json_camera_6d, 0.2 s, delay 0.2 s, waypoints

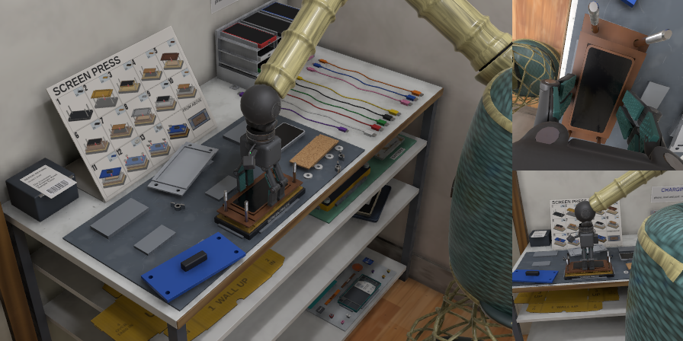R 10 44 1707, 0 81 59, -79 -36 50, 79. Base. Camera 1107, 0 -81 -59
{"arm": {"position": [0.010, 0.044, 1.707], "rotation": [-0.616, 0.469, -0.634, -0.788, -0.362, 0.498], "gripper": 0.079}, "base": [0.000, 0.000, 0.000]}

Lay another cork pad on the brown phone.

{"arm": {"position": [0.011, 0.041, 1.706], "rotation": [-0.611, 0.472, -0.636, -0.792, -0.360, 0.494], "gripper": 0.079}, "base": [0.000, 0.000, 0.000]}
